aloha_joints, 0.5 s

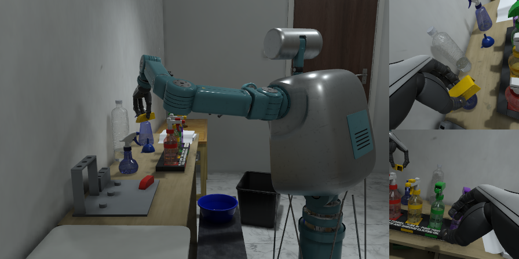R joints 68 32 -41 105 73 -55 27, 579 -27 950, -4 64 -77, 81 47 35, 32, tips 15 24 124, 21 70 125, 4 71 125. L joints 121 68 -86 92 87 -78 27, 583 393 995, -9 -7 -99, -100 0 9, 19, tips 15 -30 124, 24 -63 125, 6 -64 126. Torso joints 169. Base. Camera -521 1212 1225, 69 -69 -21, -71 -71 -2
[2.111, 1.185, -1.497, 1.607, 1.510, -1.368, 0.463, 0.20, 0.015, -0.030, 0.124, 0.024, -0.063, 0.125, 0.006, -0.064, 0.126, 1.186, 0.566, -0.710, 1.835, 1.271, -0.964, 0.468, 0.33, 0.015, 0.024, 0.124, 0.021, 0.070, 0.125, 0.004, 0.071, 0.125, 0.169, 0.000, 0.000, 0.000]

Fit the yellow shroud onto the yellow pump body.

[2.075, 0.889, -1.404, 1.403, 1.715, -1.335, 0.008, 0.04, 0.018, -0.057, 0.114, 0.022, -0.049, 0.121, 0.006, -0.049, 0.119, 1.186, 0.566, -0.710, 1.836, 1.271, -0.964, 0.468, 0.33, 0.015, 0.023, 0.124, 0.021, 0.070, 0.125, 0.004, 0.071, 0.125, 0.170, 0.000, 0.000, 0.000]
